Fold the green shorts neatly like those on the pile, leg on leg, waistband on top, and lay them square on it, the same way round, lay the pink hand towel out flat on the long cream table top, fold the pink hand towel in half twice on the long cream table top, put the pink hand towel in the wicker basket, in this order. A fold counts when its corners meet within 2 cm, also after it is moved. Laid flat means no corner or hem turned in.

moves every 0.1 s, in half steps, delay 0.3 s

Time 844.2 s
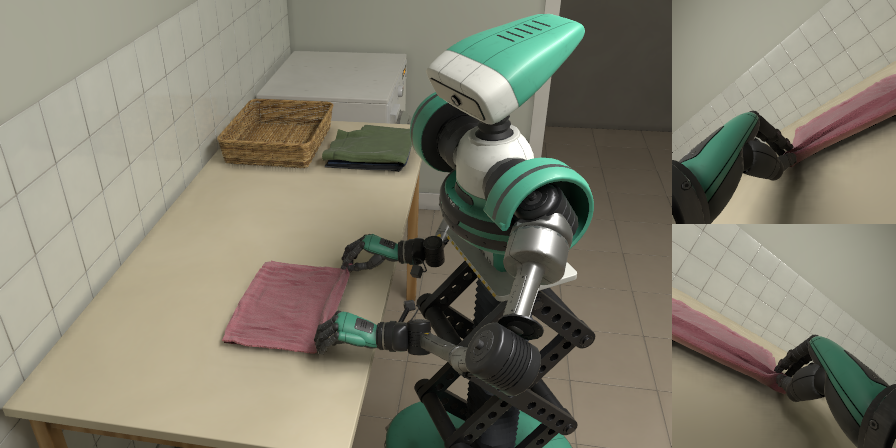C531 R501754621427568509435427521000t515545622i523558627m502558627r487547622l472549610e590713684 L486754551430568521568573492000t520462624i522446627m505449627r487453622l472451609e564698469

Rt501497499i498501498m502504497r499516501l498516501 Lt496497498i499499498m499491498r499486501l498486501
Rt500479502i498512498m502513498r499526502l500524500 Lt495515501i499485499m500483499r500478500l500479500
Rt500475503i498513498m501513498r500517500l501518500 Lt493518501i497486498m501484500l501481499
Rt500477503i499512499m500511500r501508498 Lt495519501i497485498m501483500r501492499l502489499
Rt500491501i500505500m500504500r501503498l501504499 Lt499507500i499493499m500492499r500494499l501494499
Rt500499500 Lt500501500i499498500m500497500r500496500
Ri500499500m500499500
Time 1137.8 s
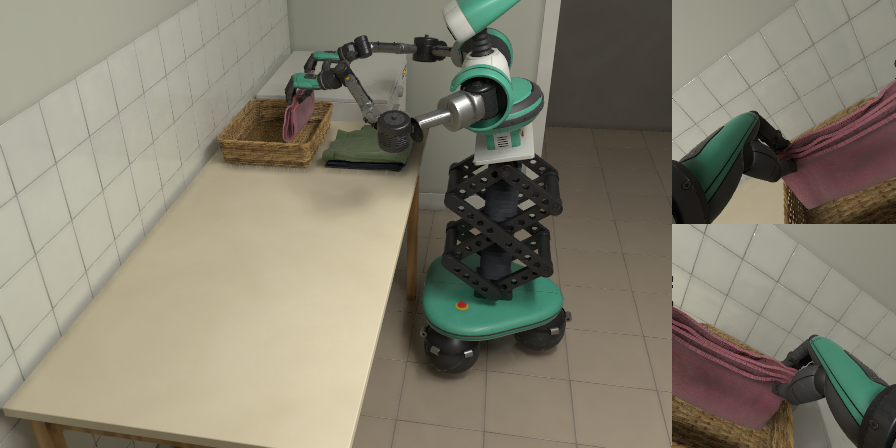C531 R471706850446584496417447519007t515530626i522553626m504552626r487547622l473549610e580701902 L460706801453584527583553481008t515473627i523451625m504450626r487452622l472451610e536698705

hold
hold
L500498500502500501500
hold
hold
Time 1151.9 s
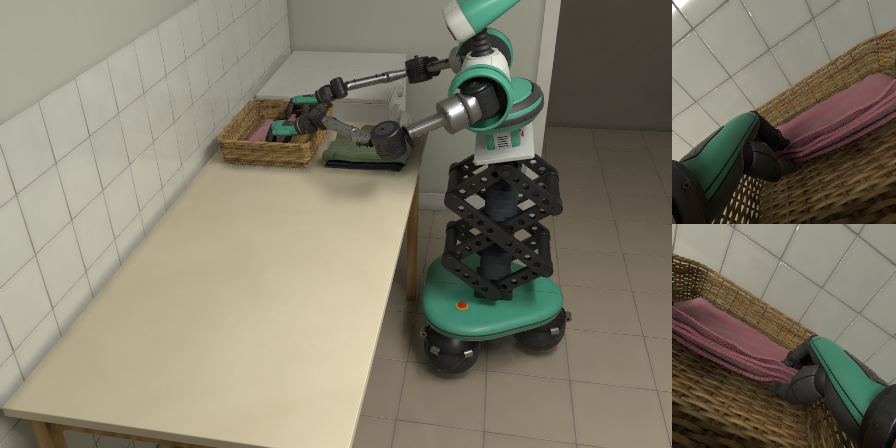C531 R451751858454589494412456519009t515530626i522555626m503553626r487551623l471552610e573716890 L440751808461588525588544481009t515472626i522448626m504448626r487450622l471448610e534713724

Rt500497500i500504499l501504499 Lt500503500i499497500m500495500l501496499
Ri500499500m500502500
Rt500501500 Lt500499500
Rt500501500 Lt500499500i500501500
hold
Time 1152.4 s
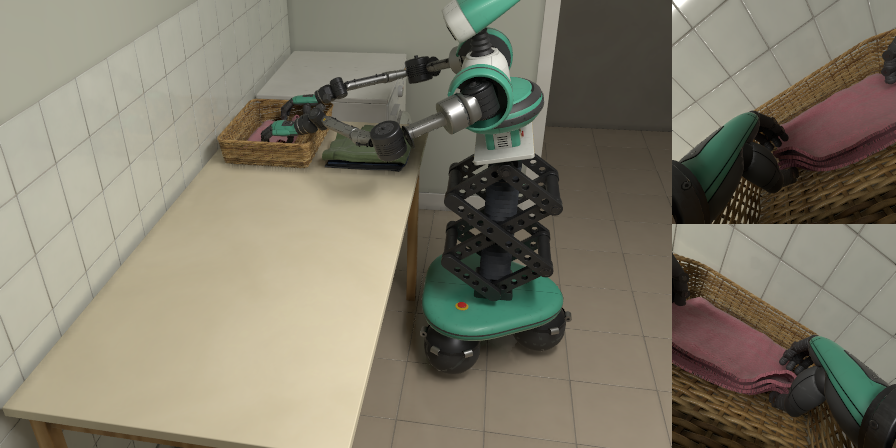C531 R451751858454589494412456519044t515517624i521576625m504575625r487576621l472577609e573716890 L440751808461589525588544481043t515483624i521424625m504425625r488425622l472424610e534713724

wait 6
R501498498501500498500 L502498501499500497500
R503498499500500496500 L502498501500500496500
R503498499498500495500 L502498501498500495500
R504498500498500493500 L504500500498500493500
R505498498499500491500 L506498500499500491500
R507498498499500491500 L507498498497500490500
R507498498499500491500e495486502 L507498498497500490500
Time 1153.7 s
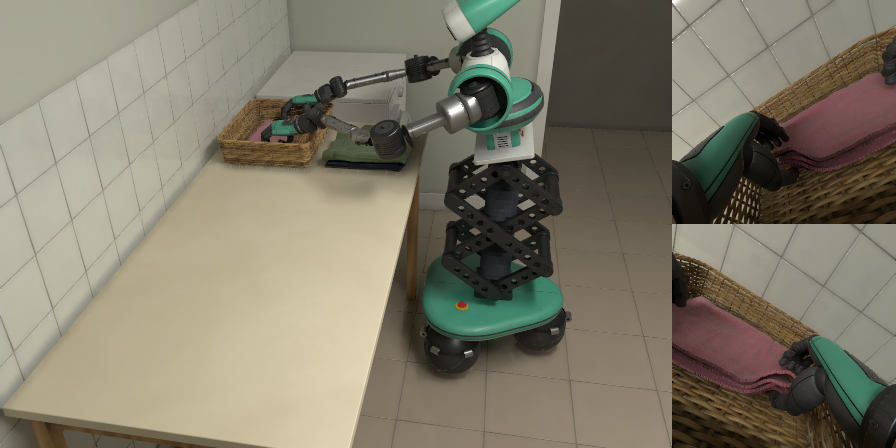C531 R451751857457590493411458519042t515518624i521575625m504575625r487576621l472577609e573715890 L441751808463590524589542481042t515482624i521425626m504425626r488424622l472423609e533713724

R509498499497500490500 L507498498497500490500
R509496499497500490500 L507496498497500490500
R510496497497500490500 L509494499499500491500
R508496496499500491500 L510496497499500491500
R508494496499500491500 L510496497499500491500
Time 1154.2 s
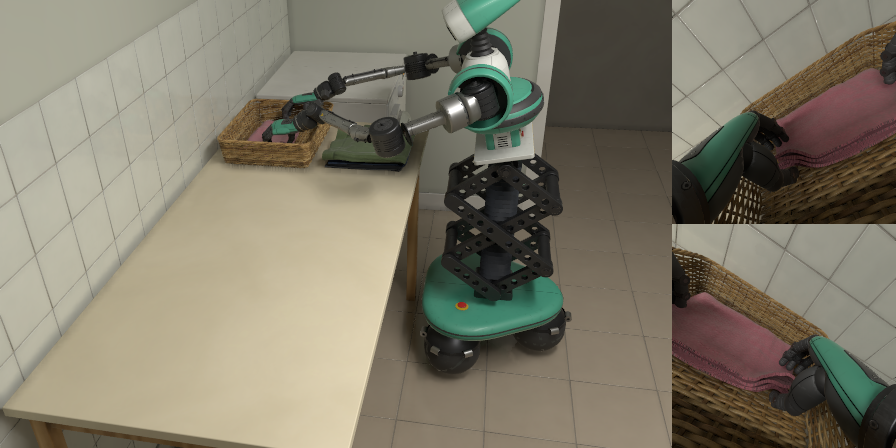C531 R453751857464593492408466520042t515518624i521575625m504575625r487576621l472577609e572713890 L443751808471593522592533480042t515482624i521425626m504425626r488424622l472423609e533711725

R509494499499500491500 L509494499498500493500
R509492499498500493500 L507492498498500495500e496486499
R507492498 L507490498498500495500
R507490498500500496500 L507490498500500496500
R506490500500500496500 L507492498500500496500
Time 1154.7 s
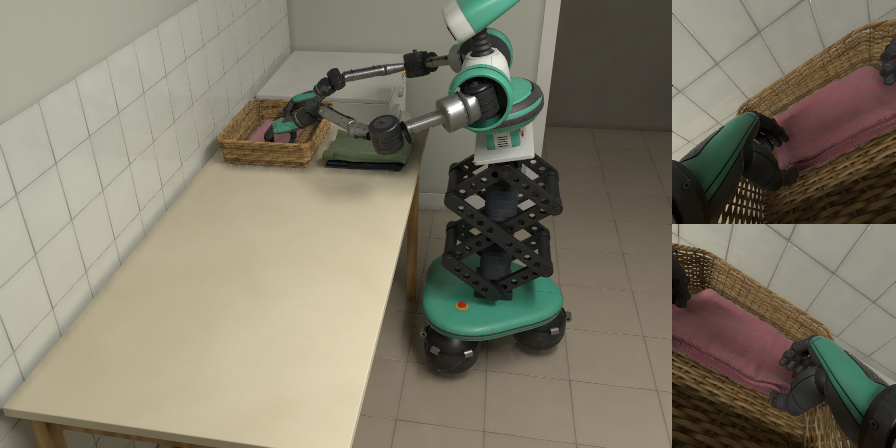C531 R456750856473596490405475520042t515518624i521575625m504575625r487576621l472577609e571710890 L446750808479596521595525479042t515482624i521425626m504425626r488424622l472423609e532708724

R504490500500500496500 L505490498500500496500
R505490498 L504490500
R505488498 L504490500499500497500
R504490500499500497500 L504488500
R504490500 L504488500
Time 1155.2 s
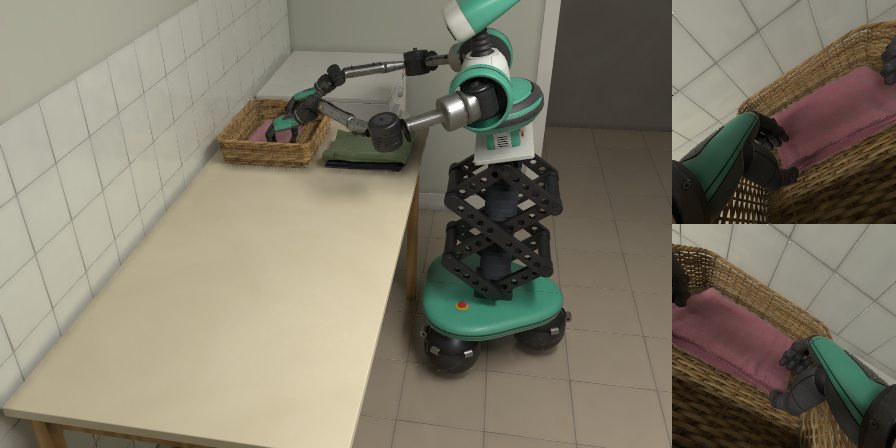C531 R458747856476597490404479520042t515518624i521575625m504575625r487576621l472577609e571709891 L447747807483597520595521479042t515482624i521425626m504425626r488424622l472423609e532706724

R504488500 L505490498
R503488499 L503490497501500498500
R502488501 L503488499
R502490501 L502488501
R502492501 L502490501
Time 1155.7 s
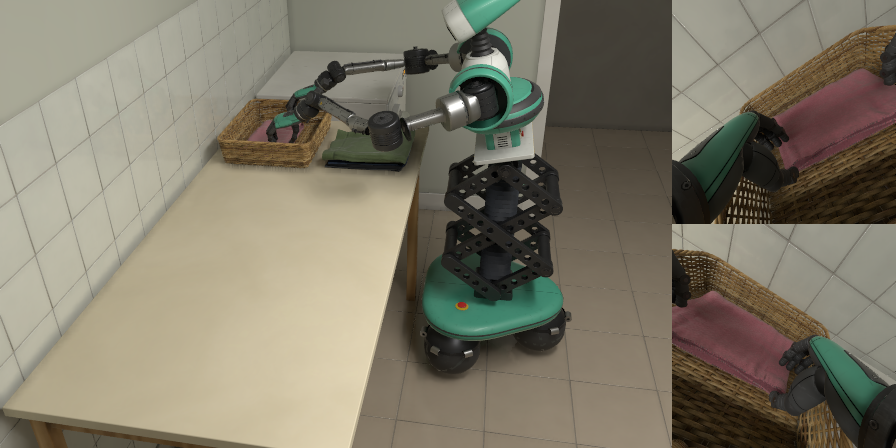C531 R459745856478597489404480520042t515518624i521575625m504575625r487576621l472577609e571708891 L448745807484597519596520479042t515482624i521425626m504425626r488424622l472423609e532705723

R503492499501500498500 L502492501
L503494499
R500496500
L500498500
hold
